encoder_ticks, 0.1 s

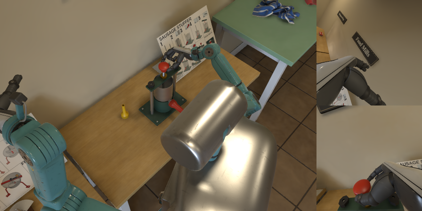R joints -21 36 55 111 82 -64 29, 369 -506 1085, 50 63 -59, 79 -61 2, 33, tips 23 11 125, 16 73 126, 7 45 63. L joints 90 3 -8 102 17 -106 104, 541 132 1561, 64 -76 -11, -75 -65 14, 96, tips 15 12 123, 21 -106 124, 4 -106 125. Torso joints 395. Base. Camera 44 336 2048, 23 -52 -82, -92 -40 0
1813,2457,2672,3308,2984,1319,2378,33,23,11,125,16,73,126,7,45,63,3076,2087,1952,3209,2246,846,3226,96,15,12,123,21,-106,124,4,-106,125,395,0,0,2048

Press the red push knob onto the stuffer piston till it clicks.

1810,2468,2690,3309,2993,1306,2387,35,22,11,125,17,74,126,7,45,63,3076,2087,1952,3209,2245,846,3227,96,15,12,123,21,-106,124,4,-106,125,396,0,0,2048
